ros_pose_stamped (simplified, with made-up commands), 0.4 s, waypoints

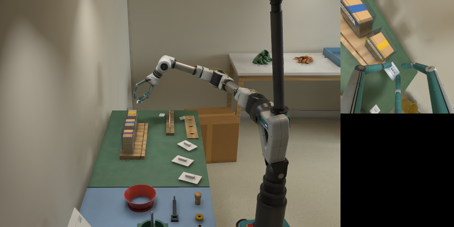R 690 -646 192, 58 -14 -80, 21 -93 31, 33, tips 0 -25 200, 17 10 198, -20 15 199. Base. Camera 808 1618 1156, -13 -89 -43, -99 14 0
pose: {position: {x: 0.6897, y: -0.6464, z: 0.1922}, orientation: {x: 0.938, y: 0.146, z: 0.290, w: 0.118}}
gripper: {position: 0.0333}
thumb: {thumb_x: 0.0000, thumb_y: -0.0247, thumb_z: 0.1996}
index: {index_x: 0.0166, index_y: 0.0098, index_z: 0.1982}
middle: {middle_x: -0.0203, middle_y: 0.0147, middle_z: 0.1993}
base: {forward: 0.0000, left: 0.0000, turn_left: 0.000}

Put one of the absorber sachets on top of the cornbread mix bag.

pose: {position: {x: 0.7441, y: -0.5741, z: 0.1981}, orientation: {x: 0.939, y: 0.177, z: 0.278, w: 0.099}}
gripper: {position: 0.0179}
thumb: {thumb_x: 0.0000, thumb_y: -0.0212, thumb_z: 0.1989}
index: {index_x: 0.0169, index_y: 0.0100, index_z: 0.1983}
middle: {middle_x: -0.0172, middle_y: 0.0099, middle_z: 0.1982}
